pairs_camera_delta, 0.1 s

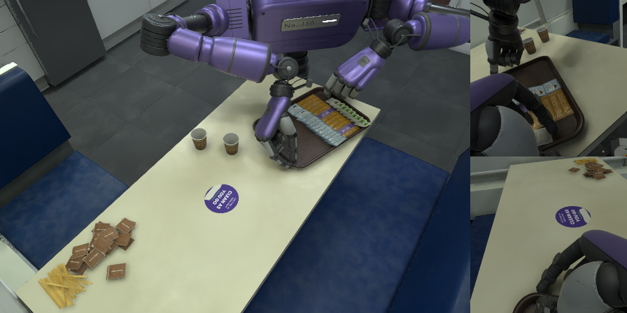R 210 10 1349, 49 80 35, -82 56 -12, 0, tips 27 76 215, 40 105 219, 10 71 112, -17 66 103, -38 66 96. L 443 -283 1572, -16 48 86, 78 -48 40, 9, tips 20 -57 217, 37 -113 216, 10 -71 112, -17 -65 104, -37 -66 95. Camera 1078, -5 -64 -77

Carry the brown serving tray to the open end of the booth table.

R: position x=+0 y=+2 z=+3 rotation rx=+0.1 ry=-0.3 rz=+0.1 thumb thumb_x=+0 thumb_y=-12 thumb_z=+1 index index_x=+0 index_y=+5 index_z=+0 middle middle_x=+0 middle_y=+0 middle_z=+0 ring ring_x=+0 ring_y=+0 ring_z=+0 little little_x=+1 little_y=+0 little_z=+0 | L: position x=+0 y=+5 z=+4 rotation rx=-0.3 ry=-0.3 rz=+0.6 grip=-2 thumb thumb_x=+8 thumb_y=-1 thumb_z=+3 index index_x=+0 index_y=+0 index_z=+0 middle middle_x=+0 middle_y=+0 middle_z=+0 ring ring_x=+0 ring_y=+0 ring_z=+0 little little_x=+1 little_y=+0 little_z=+1
